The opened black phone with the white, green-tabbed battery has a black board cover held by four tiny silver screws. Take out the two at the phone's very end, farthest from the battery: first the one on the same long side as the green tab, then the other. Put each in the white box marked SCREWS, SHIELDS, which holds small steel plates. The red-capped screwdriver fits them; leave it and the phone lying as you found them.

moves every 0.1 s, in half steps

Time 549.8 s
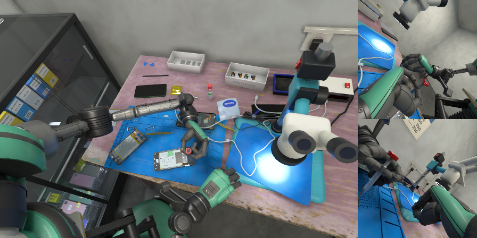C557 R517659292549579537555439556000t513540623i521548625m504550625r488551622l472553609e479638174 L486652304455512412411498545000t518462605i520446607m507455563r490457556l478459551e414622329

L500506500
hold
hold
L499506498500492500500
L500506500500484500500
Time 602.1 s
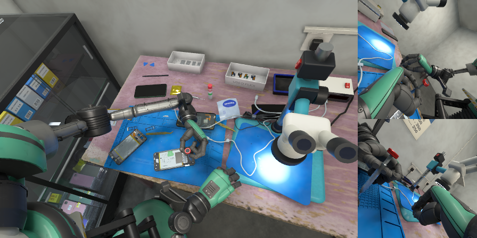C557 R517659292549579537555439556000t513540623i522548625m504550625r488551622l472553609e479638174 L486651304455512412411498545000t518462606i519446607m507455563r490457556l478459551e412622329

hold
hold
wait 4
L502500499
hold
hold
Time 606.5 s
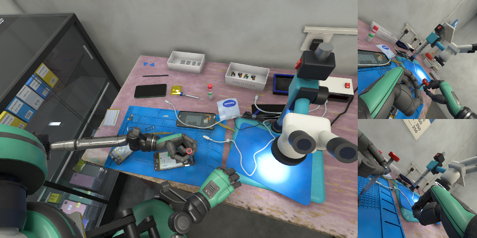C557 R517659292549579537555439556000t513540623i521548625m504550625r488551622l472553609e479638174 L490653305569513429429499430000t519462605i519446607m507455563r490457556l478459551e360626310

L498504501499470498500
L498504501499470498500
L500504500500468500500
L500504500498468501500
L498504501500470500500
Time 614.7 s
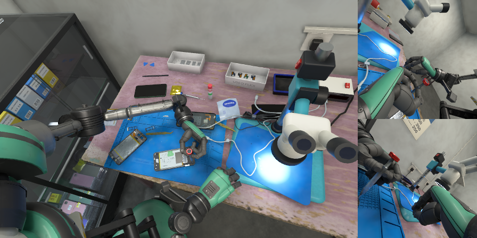C557 R517659292549579537555439556000t513540623i521548625m504550625r488551622l472553609e479638174 L487653303469513406405499531000t519462606i519446607m507455563r490457556l478459551e405622330

L498504501498470501500
L497504500500470500500
L497504500500470500500
L498504501498468501500
L498504501498468501500
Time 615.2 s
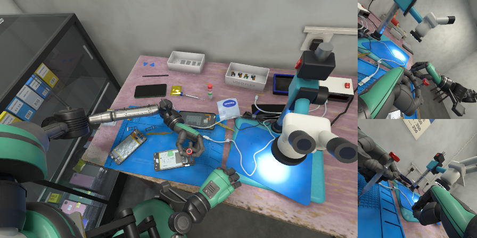C557 R517659292549579537555439556000t513540623i521548625m504550625r488551622l472553609e479638174 L488653303496512401400498504000t519462606i519446607m507455563r490457556l478459551e389623330

L497504500500470500500
L497504500500470500500
L497504500500470500500e451494490
L498504501500470500500
L498504501500470500500
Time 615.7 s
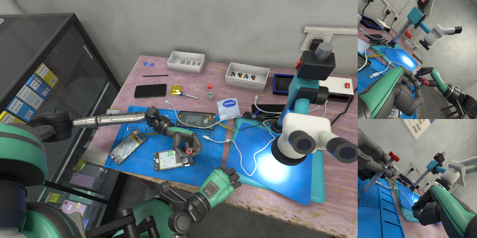C557 R517659292549579537555439556000t513540623i521548625m504550625r488551622l472553609e479638174 L488653304523513404403498476000t519462606i519446607m507455563r490457556l478459551e376622327

L499504498497468500500
L499504498497468500500
L499504498500470500500e461516459
L499504498500470500500
L499504498500470500500
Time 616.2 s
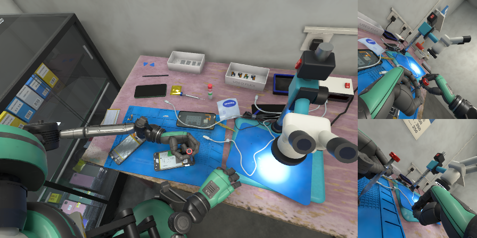C557 R517660292549579537555439556000t513540623i521548625m504550625r488551622l472553609e479638174 L489653304549513414413498450000t519462606i519446607m507455563r490457556l478459551e366624318

L498502501500470500500
L498504501497470500500
L497504500499468498500
L499502498500468500500
L500502500500470500500
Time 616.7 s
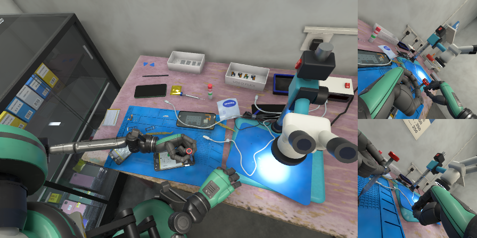C557 R517659292549579537555439556000t513540623i521548625m504550625r488551622l472553609e479638174 L490653305571513431431498428000t519462606i519446607m507455563r490457556l478459551e359628306

L500504500499470498500
L497504500500468500500
L497502500500468500500
L498502501500470500500
L498504501500470500500
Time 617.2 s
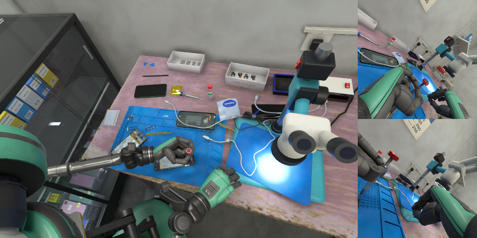C557 R517659292549579537555439556000t513540623i521548625m504550625r488551622l472553609e479638174 L490653305588513453453499412000t519462606i519446607m507455563r490457556l478459551e357632287

L500504500498470501500
L500504500497470500500
L499504498499474498500
L498504501500480500500
L498504501501488502500
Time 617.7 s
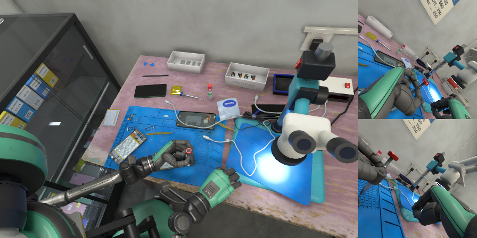C557 R517659292549579537555439556000t513540623i521549625m504550625r488551622l472553609e479638174 L490653306596512475475498403000t519462606i519446607m507455563r490457556l478459551e363634262

Ri500502500
hold
hold
L500500500
L500498500
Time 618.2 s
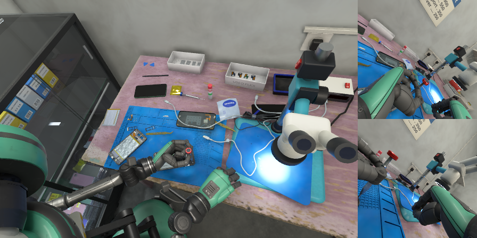C557 R517659292549579537555439556000t513540623i521548625m504550625r488551622l472553609e479638174 L490653306597513477477499403000t519462606i519446607m507455563r490457556l478459551e363634259

L501494502
Ri501502500 L501490502
L500488500500508500500
L500488500500518500500
L500490500499528498500
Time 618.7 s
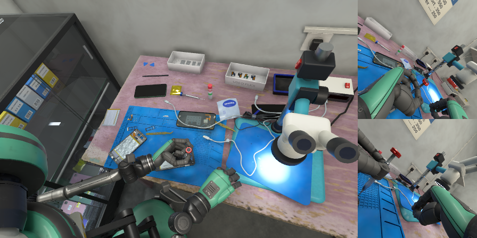C557 R517659292549579537555439556000t513540623i522548625m504550625r488551622l472553609e479638174 L490651306595513471471498404000t519462606i519446607m507455563r490457556l478459551e359634270

L500492500500534500500
L501494502500536500500
L501498502500536500500
L500498500500538500500
L500500500501538502500e508470592
